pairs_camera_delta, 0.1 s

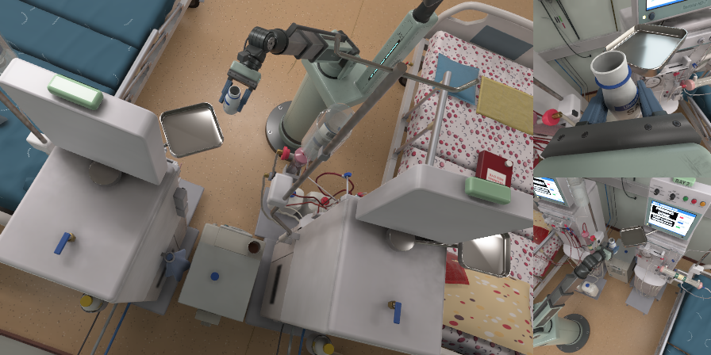R -112 -232 1178, -44 89 8, -90 -44 -3, 52. Camera 1889, 18 -30 -94

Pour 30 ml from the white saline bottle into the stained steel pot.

position x=-5 y=+38 z=+42 rotation rx=+0.3 ry=-0.5 rz=-1.4 grip=-3
